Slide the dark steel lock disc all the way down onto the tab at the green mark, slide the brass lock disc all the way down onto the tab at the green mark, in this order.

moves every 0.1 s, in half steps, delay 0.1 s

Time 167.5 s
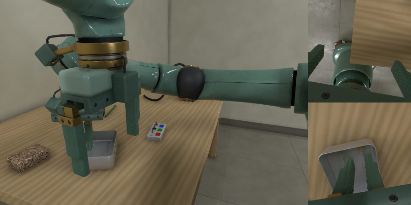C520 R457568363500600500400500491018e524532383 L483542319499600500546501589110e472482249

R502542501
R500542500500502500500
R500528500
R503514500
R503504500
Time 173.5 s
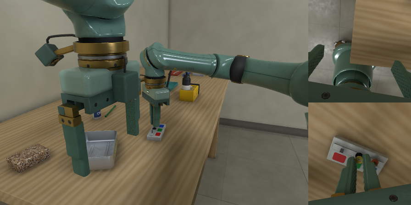C520 R501574408500600500459500591012e571530421 L483542319499600500546501589110e472482249

R500504500
R500504500
R501506498
R501508498
R500506500
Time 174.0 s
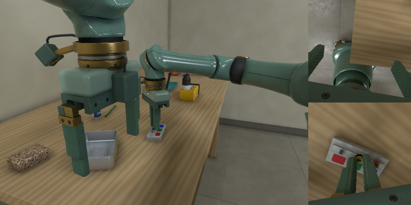C520 R501575408500600500459500591012e572531421 L483542319499600500546501589110e472482249

R500504500
R501504498
R501508498
R501512498
R501514498
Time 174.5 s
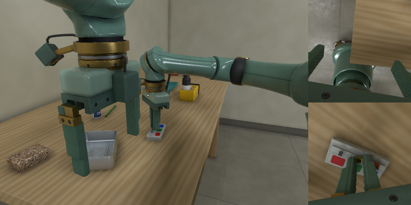C520 R501577408499600500459499591012e572531421 L483542319499600500546501589110e472482249

R500500500
hold
hold
hold
hold
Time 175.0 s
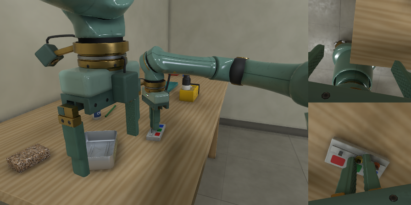C520 R500576408500600500459500591012e571531421 L483542319499600500546501589110e472482249

hold
R503500500500500500510
R503500500500500500508
hold
R501498498
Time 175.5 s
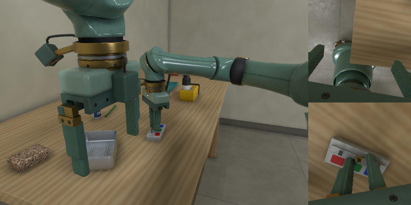C520 R501577408500600500459500591020e572531421 L483542319499600500546501589110e472482249

R501490498
R501472498
R504454498
R509446494
R512444494500500500540
